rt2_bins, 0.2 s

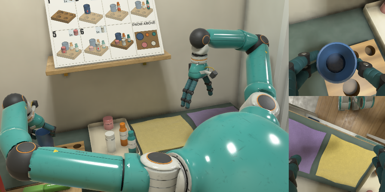R 323 -184 223, 0 0 -100, 0 100 0, 126, tips 0 -75 146, 12 74 147, -12 74 147. L 684 318 119, 38 -39 -84, -71 -70 1, 56, tips 0 37 145, 12 -36 147, -12 -36 147. Base. Camera -331 599 703, 71 -56 -42, -64 -77 -6

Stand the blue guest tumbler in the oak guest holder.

0 128 128 128 128 128 128 0 128 128 128 128 128 128 128 128 128 129 131 125 128 128 128 171 128 128 128 128 128 128 128 128 128 128 128 128
